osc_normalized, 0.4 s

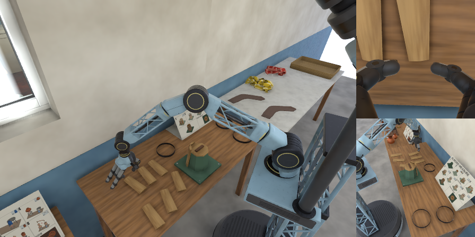R 844 283 64, 3 -2 -100, 30 95 -1, 52, tips 0 -39 161, 30 125 157, 0 36 163, -30 123 159. Base. Camera 166 912 1130, 38 -71 -59, -88 -48 2

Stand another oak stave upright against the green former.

[0.020, 0.022, -0.041, 0.010, 0.040, 0.180, 0.32, 0.000, 0.000, 0.000, 0.000, 0.000, 0.000, 0.000, 0.000, 0.000, 0.000, 0.000, 0.000, 0.000, 0.000, 0.000]
